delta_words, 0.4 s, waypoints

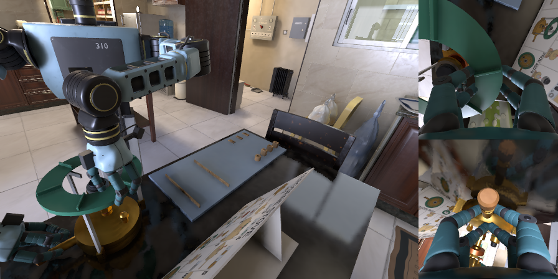R -350 484 282, 69 63 36, -66 34 67, 14, tips 18 -16 130, 19 14 130, -19 5 130, -19 -5 130. L -189 326 311, 0 100 -1, 86 0 -50, 37, tips 19 27 130, 19 -26 131, -19 -23 131, -19 26 131. Base. Camera 1302, 3 51 86, 100 -5 0

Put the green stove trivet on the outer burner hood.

R left 1 tipaway 0 close 14t500513495i501479490m500479488r500522488 L down 10 tipleft 1 close 15t500488497i501523491m501520493r501480494 B500500500
